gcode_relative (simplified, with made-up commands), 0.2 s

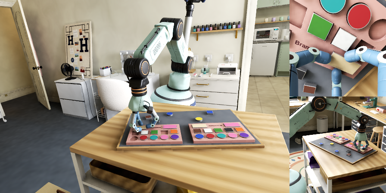R -33 -624 23, 0 0 -100, -94 -35 0, 28, tips 0 -21 131, 20 9 132, -21 9 133. Base. Camera 287 -1187 384, -44 84 -33, 89 44 -9

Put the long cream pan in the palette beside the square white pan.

G91 G1 X0.0 Y0.0 Z0.0 A0.0 B0.0 C0.0 S13.0
M100 (middle) -0.1 1.4 -0.3
